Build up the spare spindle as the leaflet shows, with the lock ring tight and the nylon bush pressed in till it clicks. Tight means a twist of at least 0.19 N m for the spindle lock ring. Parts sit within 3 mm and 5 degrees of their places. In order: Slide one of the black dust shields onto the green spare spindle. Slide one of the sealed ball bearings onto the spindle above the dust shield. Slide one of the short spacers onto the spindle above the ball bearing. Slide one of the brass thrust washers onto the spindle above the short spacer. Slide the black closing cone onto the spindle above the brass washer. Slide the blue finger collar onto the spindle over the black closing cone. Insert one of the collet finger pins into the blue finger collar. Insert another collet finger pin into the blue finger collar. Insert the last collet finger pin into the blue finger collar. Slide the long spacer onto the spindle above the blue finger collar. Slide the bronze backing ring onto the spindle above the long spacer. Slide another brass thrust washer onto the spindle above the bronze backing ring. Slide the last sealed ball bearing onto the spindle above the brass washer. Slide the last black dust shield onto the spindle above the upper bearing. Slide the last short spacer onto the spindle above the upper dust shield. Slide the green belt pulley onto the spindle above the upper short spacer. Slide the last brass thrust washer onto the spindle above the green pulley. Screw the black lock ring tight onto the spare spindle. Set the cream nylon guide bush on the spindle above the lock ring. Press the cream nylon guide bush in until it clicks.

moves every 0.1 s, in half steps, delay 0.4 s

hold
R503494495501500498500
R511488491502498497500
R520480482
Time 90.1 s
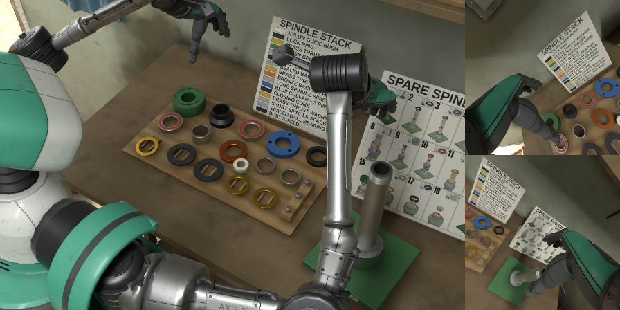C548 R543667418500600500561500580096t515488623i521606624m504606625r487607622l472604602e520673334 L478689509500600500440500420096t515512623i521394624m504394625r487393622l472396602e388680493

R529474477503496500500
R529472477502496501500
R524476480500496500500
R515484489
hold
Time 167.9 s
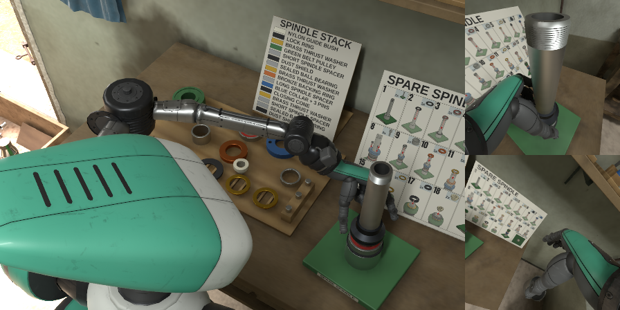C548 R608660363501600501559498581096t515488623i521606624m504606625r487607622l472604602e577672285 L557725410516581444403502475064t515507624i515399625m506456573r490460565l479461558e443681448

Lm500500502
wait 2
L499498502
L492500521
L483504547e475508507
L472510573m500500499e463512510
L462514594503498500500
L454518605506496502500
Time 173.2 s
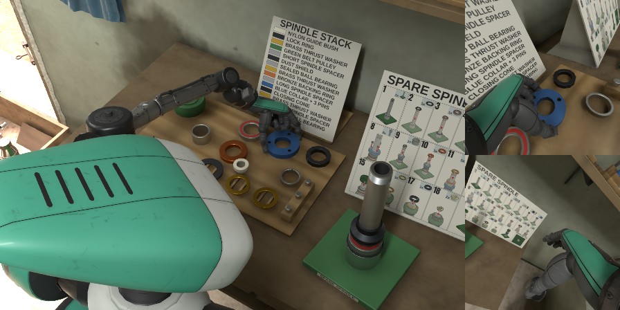C548 R608660363501600501559498581096t515488623i521606624m504606625r487607622l472604602e577672286 L520755494520588457408502460054t515502624i515408625m506456566r490459559l478459553e430698448

L501470498
L502450497
L507428487
L510410480e476458510
L519396467e477450508
L524390456500502500500e483448507
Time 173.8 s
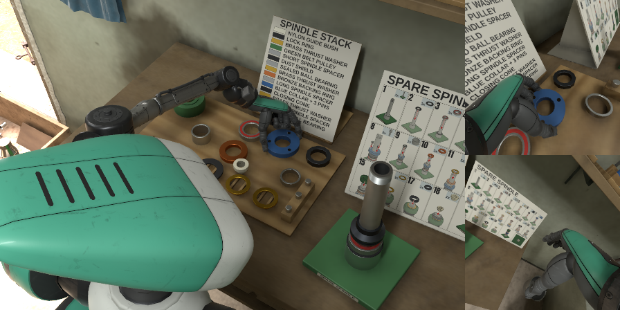C548 R608660364501600501559498581096t515488623i521606624m504606625r487607622l472604602e577672286 L520752494520588457408502460054t514501624i515408625m506455563r490457556l478458551e429696449

L531388443500504500500e489452505
L531394439500504500500e498456503
L533398433500504500500e502456501
L534402428500504500500e506456499
L536406422500504500500t504470500e511458498
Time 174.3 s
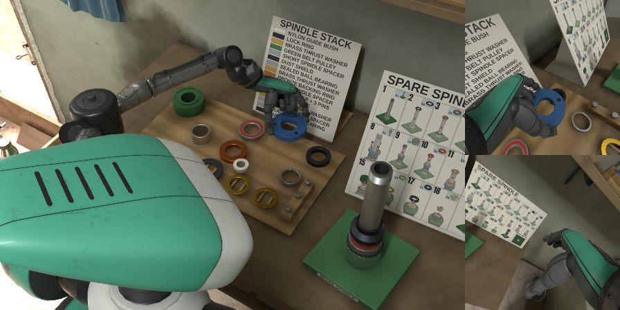C548 R608660364501600501559498581096t515488623i521606624m504606625r487607622l472604602e577672286 L525729486520588457408502461054t514501624i515408625m506455563r490457556l478458551e424685451

L540408420500504500500e518458496
L539414418498506499500e523460495
L539418415498506499500
L538422409500506500500
L539424405500506500500
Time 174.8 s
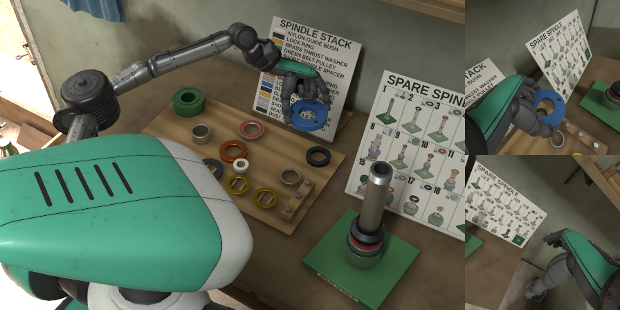C548 R608660364501600501559498581096t515488623i521606624m504606625r487607622l472604602e577672286 L534704468519588457407502464054t514501624i515408625m506455563r490457556l478458551e425674450

L538430402500506500500e535460486
L538438399500506500500e534458483
L539446398500506500500e541462480
L539454395498506499500e542466479
L535472397498506499500e541476480
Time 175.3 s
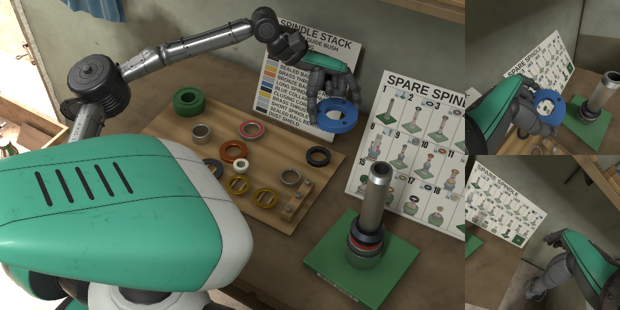C548 R608660364501600501559498581096t515488623i521606624m504606625r487607622l472604602e577672286 L545685445517588455405502469054t515501625i515408625m506455563r490457556l478458551e434664448

L529490408500506500500e536480481
L521506429t501470499
L514516453
L504520478
L500516493498502499500
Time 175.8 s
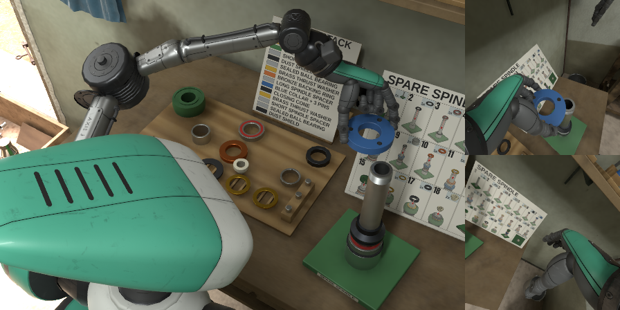C548 R608660363501600501559498581096t515488623i521606624m504606625r487607622l472604602e577672286 L555675419514588454403502474054t515501625i515408625m506455563r490457556l478458551e444657443

L499506502
hold
hold
hold
hold
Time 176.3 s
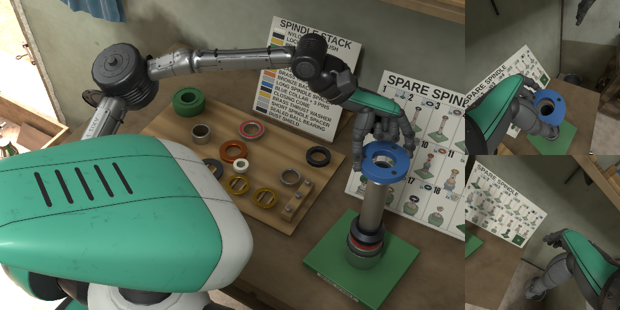C548 R608660364501600501559498581096t515488623i521606624m504606625r487607622l472604602e577672285 L558679411513588454403502476054t514501625i515408625m506455563r490457556l478458551e446657443

L498504499
L498514499
L498520499
L497520500
L497518500
L497518500498500499500
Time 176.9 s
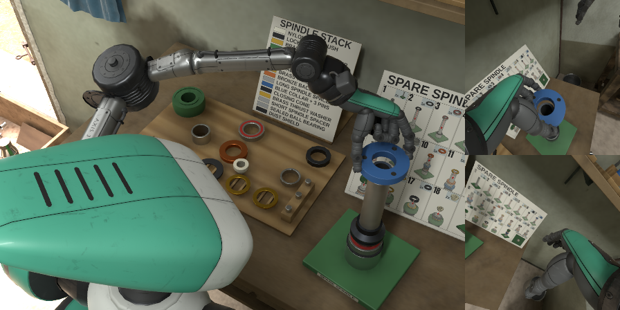C548 R608660363501600501559498581096t515488623i521606624m504606625r487607622l472604602e577672285 L558680410513588454403502476054t514501625i515408625m506455563r490457556l478458551e446658443

L499514502488498496500
L498512503476498495500
L498522503479500495500e489532512
L498542503e491524509
L498568499e495524507
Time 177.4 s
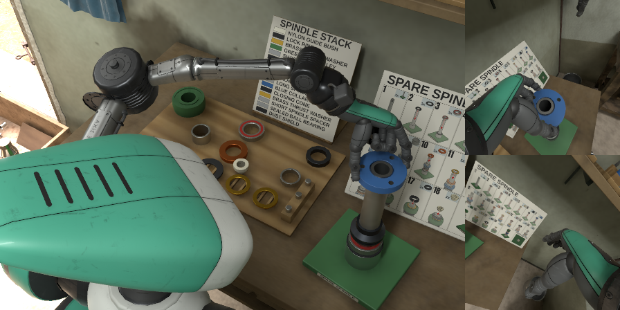C548 R608660363501600501559498581096t515488623i521606624m504606625r487607622l472604602e577672285 L558686411514587453403502476054t514501625i515408625m506455563r490457556l478458551e445662444

L498584499500498500500
L500592500t504470499
L497590500
L497580500
L498566499e502524501
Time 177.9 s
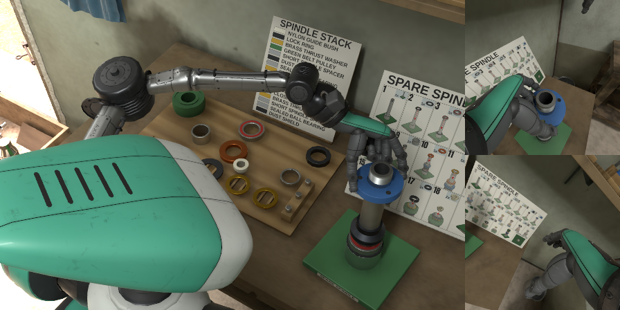C548 R608660363501600502559498581096t515488623i521606624m504606625r487607622l472604602e577672286 L558697411516581444403502475054t514501625i515408625m506455563r490457556l478458551e443669447

L498546499
L498526499500498500500t501470499
L498510499
hold
hold
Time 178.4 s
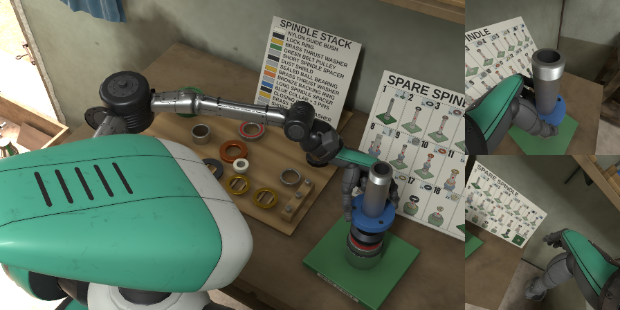C548 R608660364501600501559498581096t515488623i521606624m504606625r487607622l472604602e577672286 L558718411517581444403502474054t516501625i514408625m506455563r490457556l478458551e442678448

hold
L500500500t501485501i501514501
Lt500499500i499500500
Lt500501500i500499500
Lt500501500i500499500
Lt500502500i500499500
Lt500502500i500498500
Lt500506500i500493500m500501504r500500503l501502502
Lt500504500m500500506r500501504l500501503
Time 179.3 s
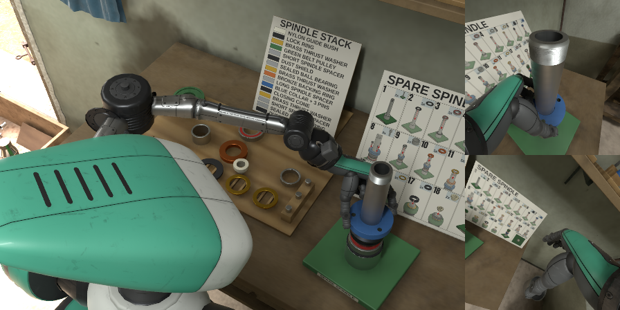C548 R608660363501600501559498581096t515488623i521606624m504606625r487607622l472604602e577672285 L558721411517581444404502473059t515504624i514405625m506455563r490457556l478458551e443678448

Lt500502500m500500506r500502507l501502505
Li501500500m500500506l500501503
Lm500501505r500500503l500500502
Lr500500502l500500502
L496498509502500501500m500500502r500500502
L489500529504500501500
L478506551507498500500r500500502l501500502
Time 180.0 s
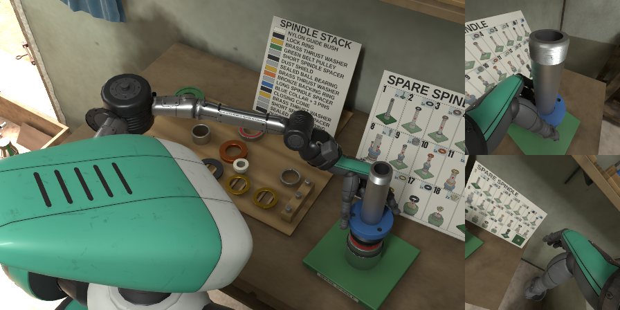C548 R608660363501600501559498581096t515488623i521606624m504606625r487607622l472604602e577672285 L558721411517581444404502473065t515508624i515400625m506456571r490459563l478461556e443678448

L467514567510496503500
L459518571514494505500e456492510
L455522569514490505500e454486509
L466518552512490504500
L481510526
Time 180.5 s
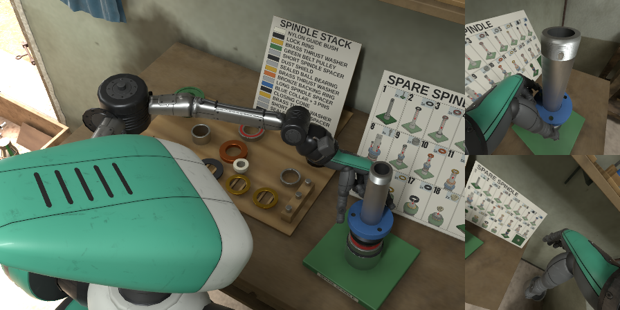C548 R608660363501600502559498581096t515488623i521606624m504606625r487607622l472604602e577672285 L555722418517583447404503472064t515508624i515401626m506456574r490459566l479461559e438679449

hold
hold
hold
L500498500
L498500503t500497500i500500499
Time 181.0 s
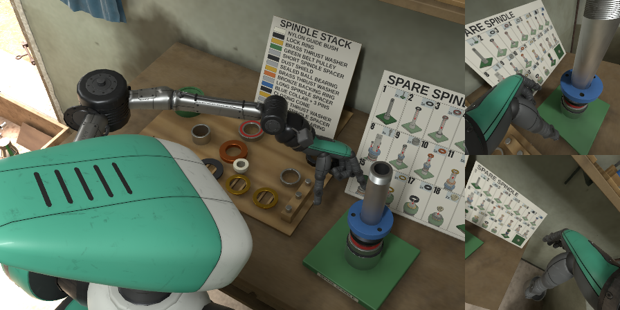C548 R608660363501600501559498581096t515488623i521606624m504606625r487607622l472604602e577672286 L546726431518588456406502467064t515508624i515401626m506456574r490459566l479461559e431677450

L488506521506496502500t500491500i500505500
L474514540510490503500t500488500i500508499
L459522564515484506500t500489500
L451528578519480508500t500489500
L451526585520476510500t500488500i500505499e463484500
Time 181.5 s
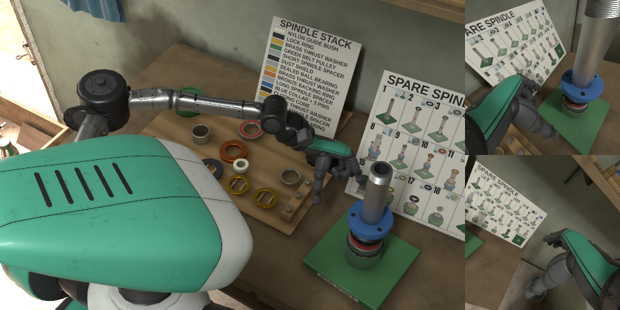C548 R608660363501600501559498581096t515488623i521606624m504606625r487607622l472604602e577672286 L546727432517589457406502466058t515504625i515405627m506456574r490459566l479461559e430677450

L458524583519476508500t500489500i500511500
L467520570513480507500t500490500i500513500
L477518553507486505500t500491500i500513500
L487510528t500492500i500512500
L496504509t500501500i500502500
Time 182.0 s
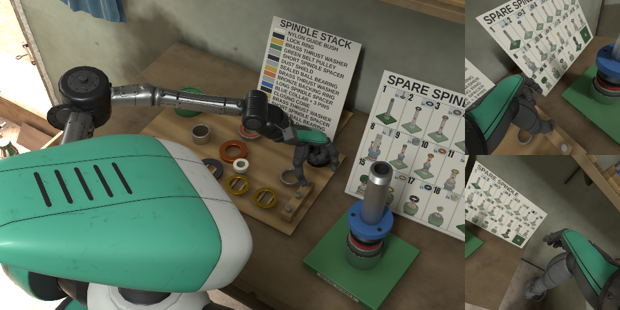C548 R608660363501600502559498581096t515488623i521606624m504606625r487607622l472604602e577672286 L534733452518595474413503450035t515486625i515415625m506456574r490459566l479461559e421674451

Lt501492498i501510498m500500499r500500498l500500499
Lt500497500i500504500m500500501r500501500l500501500
Lt500495499i500505499m499500500
Lt500487497i501512497m500500497r500500498l500500498
Lt500499500i500501500m499500500r499500500l500499500
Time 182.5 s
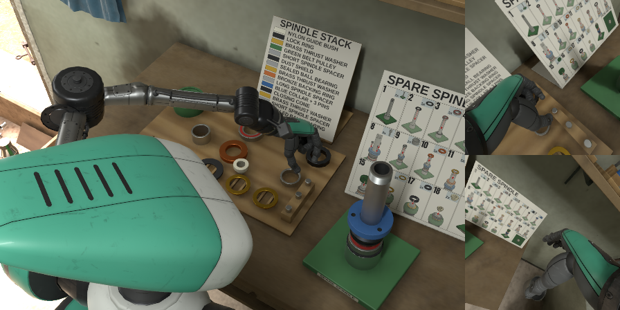C548 R608660363501600501559498581096t515488623i521606624m504606625r487607622l472604602e577672286 L531736459517596478417502445020t515478624i516429625m506456574r490459566l479460559e419675451

L501508498t501492499i501507499m500500499r500500499l500499499
L503524495t500507502i499493502m500500502r500500501l500500502
L505540493r500500501
L506550492
L506546492e514512500
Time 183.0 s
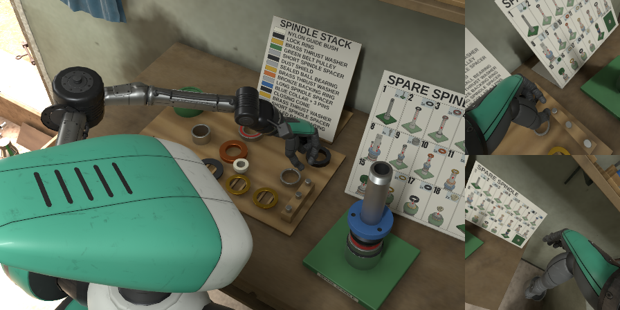C548 R608660363501600501559498581096t515488623i521606624m504606625r487607622l472604602e577672286 L531736459517596478416502445006t516468623i516438624m506457573r490460565l478460559e419675451

L503538492
L502520494
L500510497
hold
hold
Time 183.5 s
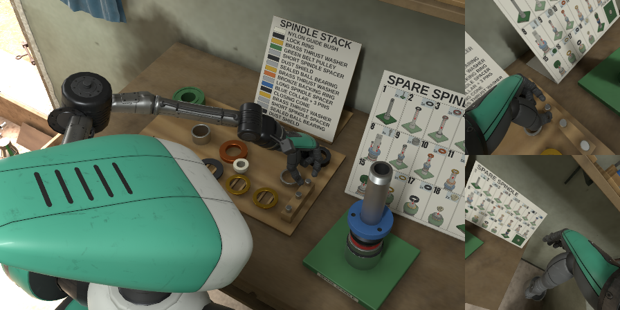C548 R608660363501600501559498581096t515488623i521606624m504606625r487607622l472604602e577672286 L533747457517596478416502445013t515474624i516433625m506457574r490460566l478461560e422679451

Lt499500500
Lt499494500i499503500
hold
Lt500494500i500504500
Lt500495500i501504500
L502500501t500495500i501504500
Lt499494499i500504500
Lt500494499i500504500
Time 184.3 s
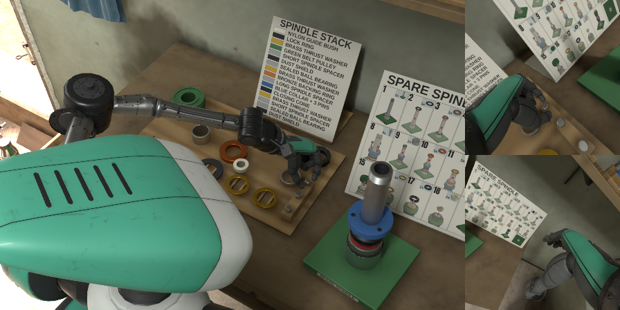C548 R608660363501600501559498581096t515488623i521606624m504606625r487607622l472604602e577672286 L533748457517596478416502445009t515470625i515435625m506457574r490460566l478461560e422679451

Lt500498499i499500500
Lt500494498i500504498m500500499r500500499l501500499
Lt501490497i502508497m500500497r500500497l501500497
L500500500t501488496i502511496
Lm500500497r500500497l501500497
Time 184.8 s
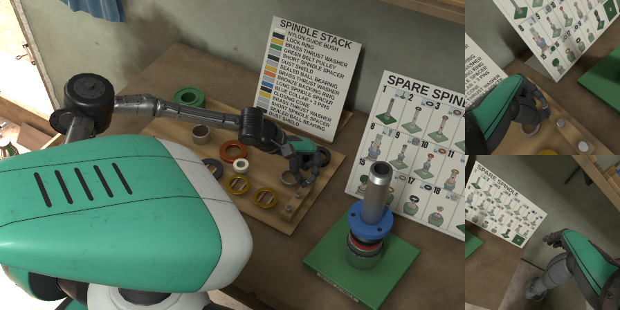C548 R608660363501600501559498581096t515488623i521606624m504606625r487607622l472604602e577672286 L533748457517596478416502445002t515466625i516440626m506457574r490460566l478461560e422679451

Li501510497m500500497r500500497l501500497
Lm500500497
Lm500500497r500500497l500500498
Lm500500497r500499497l500500498
hold
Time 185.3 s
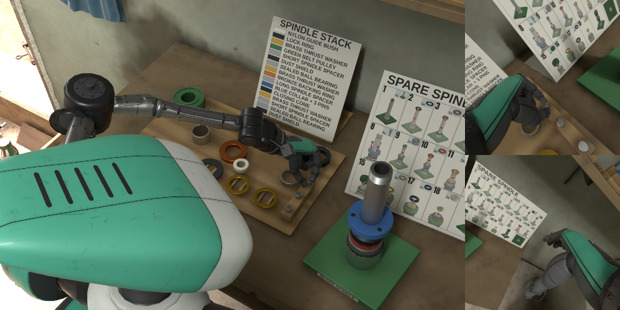C548 R608660363501600501559498581096t515488623i521606624m504606625r487607622l472604602e577672286 L533748457517596478416502445001t515464624i516440625m506456571r490460563l479461557e422680451

Lm500500497r500499498l500499498
hold
Lm500500497r500499498
hold
Lm500499498l500499499
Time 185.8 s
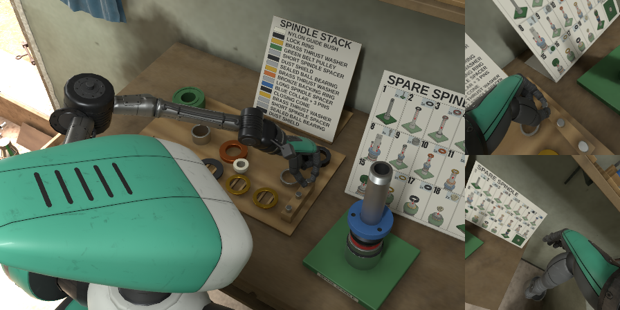C548 R608660363501600501559498581096t515488623i521606624m504606625r487607622l472604602e577672286 L533748457517596478416502445001t515464624i516440625m506456566r490459558l479460553e422680451

L500492500r499499499
L500478500
L501456498500498500500
L503434492500494500500
L509418477500486500500e500458497
L519410457500476500500
L528410441502470501500
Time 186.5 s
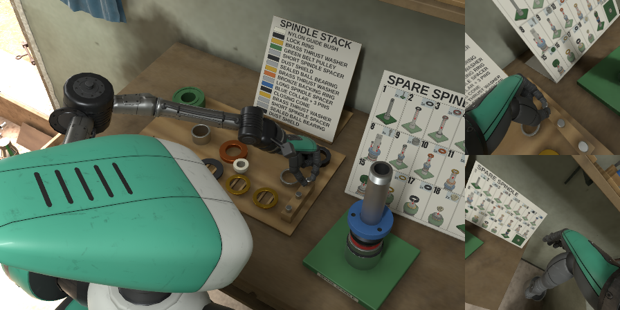C548 R608660363501600501559498581096t515488623i521606624m504606625r487607622l472604602e577672286 L533746457517596478417502445001t515464624i516440625m506455563r490458556l478459551e421678451

L531416429502468501500
L533422423500468500500
L531426419500466500500e563450481
L530432413500466500500e571446472
L529438408500464500500e581444462
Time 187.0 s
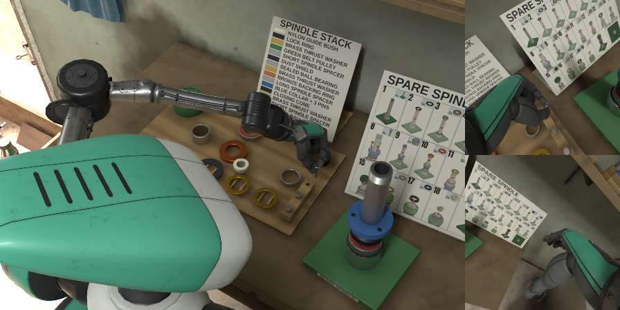C548 R608660363501600501559498581096t515488623i521606624m504606625r487607622l472604602e577672286 L537724448521596482428503431001t515464624i516440625m506455563r490458556l478459551e426667450

L526454408500464500500
L524472411500466500500
L518494427499474502500
L511514447499482502500t500490497i502511496r500499499
L505522469500490500500
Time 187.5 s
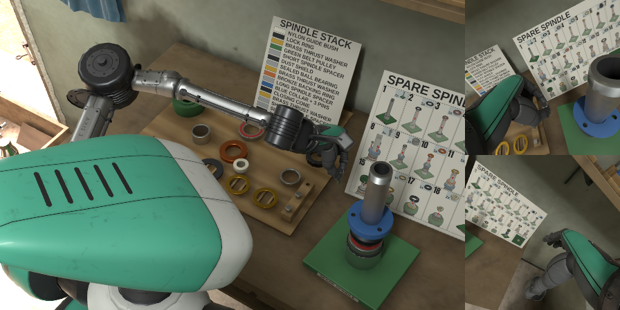C548 R608660363501600501559498581096t515488623i521606624m504606625r487607622l472604602e577672286 L546707426526596489452503412001t515464624i516440625m506455563r490458556l478459551e445655442

L499520487
L500512497
hold
hold
hold
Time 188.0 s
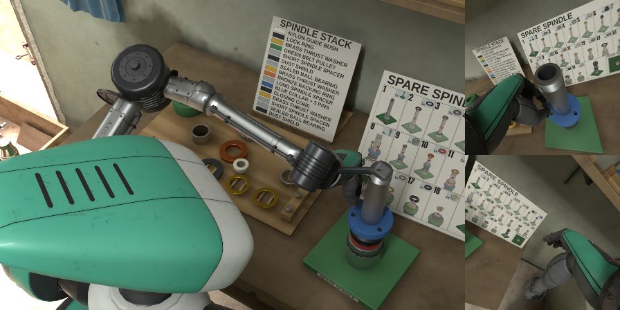C548 R608660363501600501559498581096t515488623i521606624m504606625r487607622l472604602e577672286 L549708412527596494469503405002t515465624i516441625m506455563r490457556l478459551e456653436

L497500498
L496504495
L496512495
L500518497
L500514500
hold
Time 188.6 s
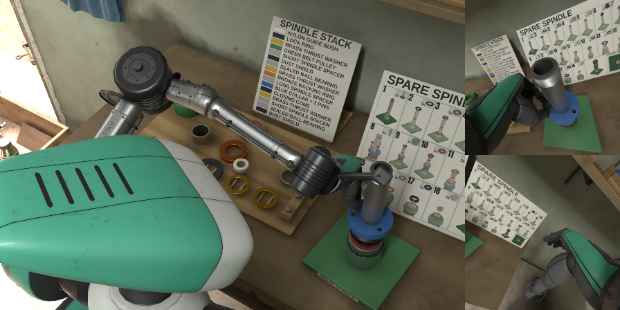C548 R608660363501600501559498581096t515488623i521606624m504606625r487607622l472604602e577672286 L549709411527596493469502405002t515465624i516441625m506455563r490457556l478459551e457654436

hold
hold
L498510499e501498498
L498522499e502504501
L500522500e504508501
L500516500e503504500
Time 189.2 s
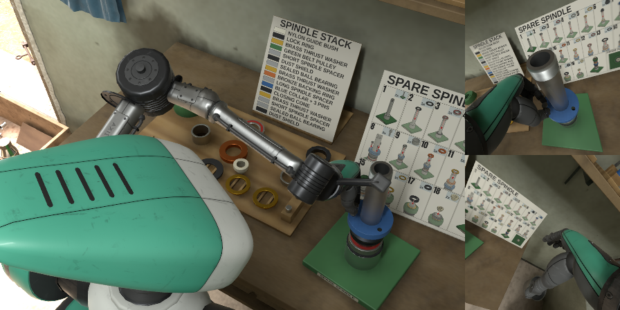C548 R608660363501600501559498581096t515488623i521606624m504606625r487607622l472604602e577672286 L549712411527596493468502405002t515465624i516441625m506455563r490457556l478459551e457655436

L500510500t502489497i501510497
hold
hold
hold
hold
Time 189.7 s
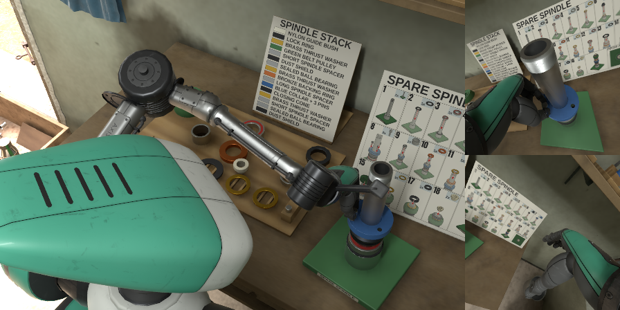C548 R608661363501600501559498581096t515488623i521606624m504606625r487607622l472604602e577673286 L549716411527596493469502405002t515465624i516441625m506455563r490457556l478459551e458656436

hold
Lt501495498i501505498
Lt500500499i500501500
L500498500t500501500i500499500
Lt500501500i500498500
Lt500502500i500498500
Lt500503500i499497500
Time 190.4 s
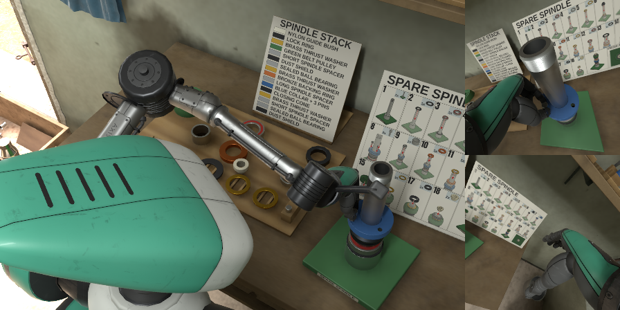C548 R608660363501600501559498581096t515488623i521606624m504606625r487607622l472604602e577673286 L549716411527596493468502405002t515465624i516440625m506455563r490457556l478459551e458656436

Lt500507500i499494500m500501504r500501504l500501502
Li500496500r500501503l501502505
Lm500501508r500502507l500501504
Lm500500505r500501504
Lm500500503l500500502
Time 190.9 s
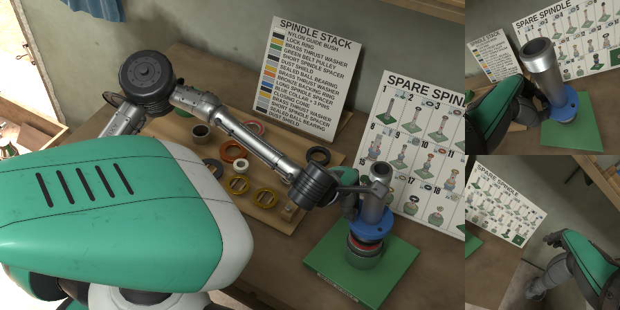C548 R608660363501600501559498581096t515488623i521606624m504606625r487607622l472604602e577673286 L549716411527596493468502405007t515468624i515437625m506455563r490457556l478459551e458656436

Lm500500502r500500502
L497492500m500500502r500500502
L494480501m500500502r500500502l501500502
L490476503501498506500m500500502r500500502
L486484510504498515500m500500502r500500502
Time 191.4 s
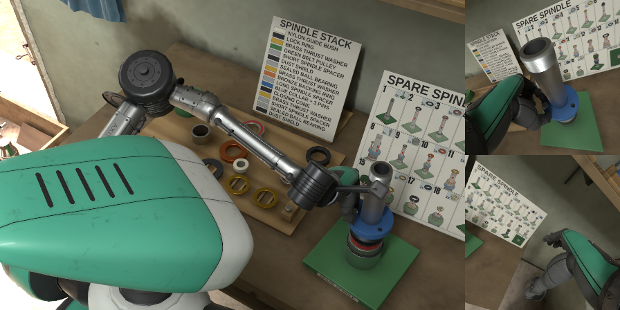C548 R608660363501600501559498581096t515488623i521606624m504606625r487607622l472604602e577673286 L549716411527596493468502405013t515473624i516433625m507456570r490459563l478460557e458656436

L483500517510502524500l500500501
L479520526513506534500
L473538535515510540500
L469548539517512544500
L466550544519514546500e518502488
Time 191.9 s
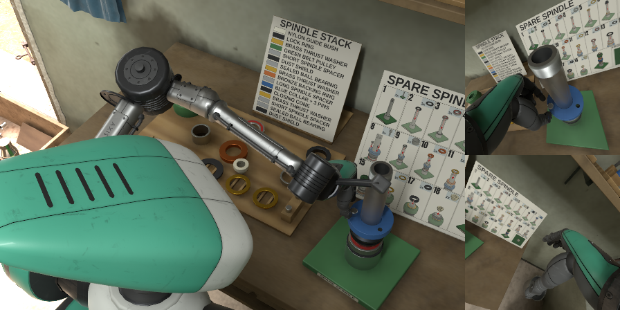C548 R608660363501600501559498581096t515488623i521606624m504606625r487607622l472604602e577673286 L546713413519598496468502405013t515473624i516433625m507457573r490459566l479460559e457654436

L462550542521516547500
L460546542522516545500
L455546542525516545500
L455540542525516540500
L458536539523514536500
